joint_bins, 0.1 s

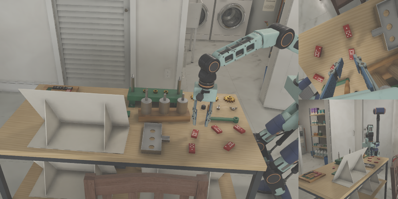R joints -28 60 -3 49 3 72 124, 630 295 86, -1 0 -100, 99 -15 0, 40. Torso joints 318. Base. Camera 845 1309 794, 2 -86 -51, -100 -4 3

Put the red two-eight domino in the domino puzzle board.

128 133 126 124 130 127 136 74 128 128 128 128
